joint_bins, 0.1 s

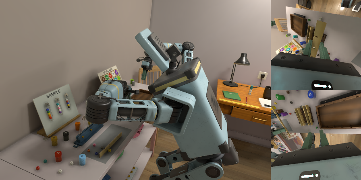R joints 21 119 24 124 138 -67 35, 395 -275 195, 0 41 -91, 0 -91 -41, 26. L joints 132 45 -95 131 -80 42 -97, 388 14 128, -1 -71 -71, 1 71 -71, 25. Torso joints 301. Base. Camera -41 1084 677, 32 -87 -38, -92 -37 8

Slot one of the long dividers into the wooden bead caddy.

114 136 140 129 138 145 128 60 128 128 128 128 128 128 128 46 128 128 128 128
